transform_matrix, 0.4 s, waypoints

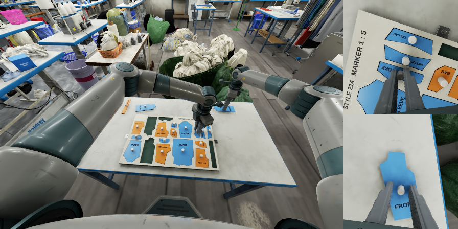R 757 -333 21, 0 0 -100, 93 -36 0, 32. L 542 -123 28, 0 0 -100, -90 -44 0, 13. Base. Head 4 49. Camera 135 3 627, 66 5 -75, 7 -100 0
right matrix: 0.363 0.932 0.001 0.757 0.932 -0.363 0.002 -0.333 0.002 0.000 -1.000 0.021; gripper: 0.032
left matrix: 0.439 -0.898 -0.003 0.542 -0.898 -0.439 -0.001 -0.123 0.000 0.003 -1.000 0.028; gripper: 0.013
base: 0.000 0.000 0.000
head: 0.067 0.850

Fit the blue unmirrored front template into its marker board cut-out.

right matrix: 0.363 0.932 0.001 0.757 0.932 -0.363 0.002 -0.333 0.002 0.000 -1.000 0.022; gripper: 0.000
left matrix: 0.439 -0.898 -0.004 0.542 -0.898 -0.439 -0.001 -0.123 -0.001 0.003 -1.000 0.029; gripper: 0.024
head: 0.065 0.850
